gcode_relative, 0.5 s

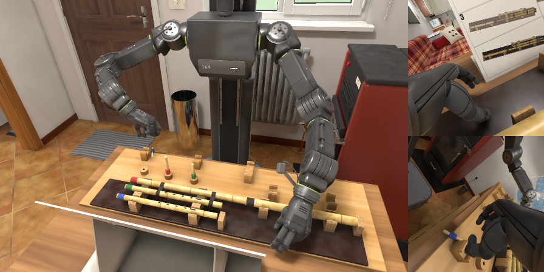R 439 -198 82, 18 8 -98, -22 97 4, 12, tips 14 22 91, 14 58 91, 6 36 62, -8 34 56, -18 33 50. L 705 270 37, 12 -38 -92, -99 0 -13, 52, tips 13 -7 105, 20 -71 105, 5 -71 105, -8 -34 55, -18 -33 50. Base. Camera 1132 227 632, -78 -25 -57, -27 96 -4

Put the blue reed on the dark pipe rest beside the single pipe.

T1 G91 G1 X-0.4 Y0.2 Z-11.6 A-1.3 B-0.9 C5.0 S12.5
T2 G91 G1 X0.0 Y0.0 Z0.0 A0.0 B0.0 C0.0 S52.2
